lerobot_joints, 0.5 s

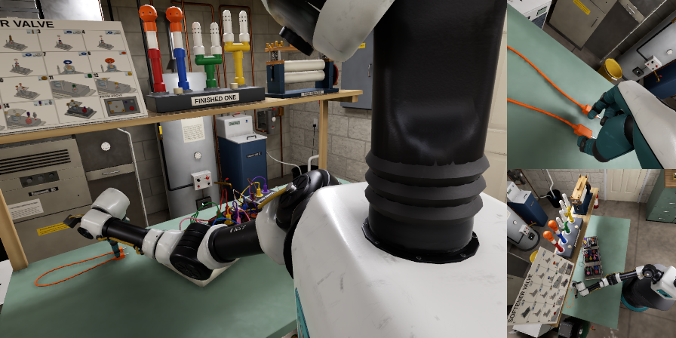R joints 48 35 49 0 -71 41, 555 -634 34, 0 0 -100, 48 -88 0, 16, tips 15 25 125, 15 68 125, 6 44 74, -10 40 66, -21 40 59. Torso joints 326. Base. Camera 123 163 547, -2 -95 -32, -100 4 -6
{"j1.pos": 48.2, "j2.pos": 34.7, "j3.pos": 49.3, "j4.pos": 0.1, "j5.pos": -70.6, "j6.pos": 41.5, "grip.pos": 17, "thumb_x.pos": 14.9, "thumb_y.pos": 25.1, "thumb_z.pos": 124.5, "index_x.pos": 15.2, "index_y.pos": 68.4, "index_z.pos": 125.2, "middle_x.pos": 6.4, "middle_y.pos": 43.8, "middle_z.pos": 74.3, "ring_x.pos": -9.8, "ring_y.pos": 40.4, "ring_z.pos": 65.9, "little_x.pos": -20.9, "little_y.pos": 39.5, "little_z.pos": 59.2, "t1.pos": 326.4, "forward.pos": 0.0, "left.pos": 0.0, "turn_left.pos": 0.0}

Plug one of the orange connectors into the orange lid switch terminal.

{"j1.pos": 47.4, "j2.pos": 34.0, "j3.pos": 47.2, "j4.pos": -0.5, "j5.pos": -67.7, "j6.pos": 42.3, "grip.pos": 16, "thumb_x.pos": 15.0, "thumb_y.pos": 24.9, "thumb_z.pos": 124.5, "index_x.pos": 15.0, "index_y.pos": 68.9, "index_z.pos": 125.2, "middle_x.pos": 6.3, "middle_y.pos": 43.8, "middle_z.pos": 74.6, "ring_x.pos": -9.9, "ring_y.pos": 40.4, "ring_z.pos": 65.9, "little_x.pos": -20.7, "little_y.pos": 39.5, "little_z.pos": 59.3, "t1.pos": 326.4, "forward.pos": 0.0, "left.pos": 0.0, "turn_left.pos": 0.0}
